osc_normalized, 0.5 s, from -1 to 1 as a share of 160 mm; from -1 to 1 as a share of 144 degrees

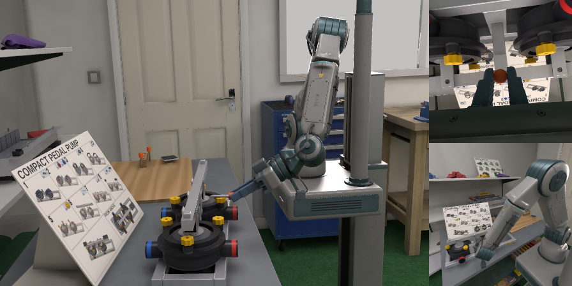R 349 393 1006, 86 -10 -51, 13 99 3, 17. Base. Camera 466 1494 1399, -6 -97 -22, -100 7 -4

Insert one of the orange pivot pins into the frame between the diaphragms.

[0.033, -0.005, -0.014, -0.005, -0.002, 0.004, 1.00, 0.000, 0.000, 0.000]
